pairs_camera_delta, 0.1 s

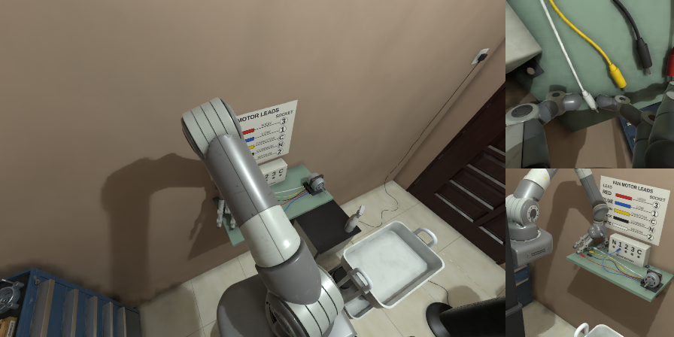R -112 179 1000, -8 69 72, -8 72 -69, 20, tips 0 -24 157, 30 122 159, 0 20 160, -30 124 157. Base. Camera 858, 0 -68 -73

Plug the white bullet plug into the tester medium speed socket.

position x=+1 y=+3 z=+0 rotation rx=-0.1 ry=+0.0 rz=+0.0 grip=-6 thumb thumb_x=+0 thumb_y=+2 thumb_z=+1 index index_x=+0 index_y=+3 index_z=-2 middle middle_x=+0 middle_y=-4 middle_z=+0 ring ring_x=+0 ring_y=+1 ring_z=+0 | base forward=+0 left=+0 turn_left=+0.0
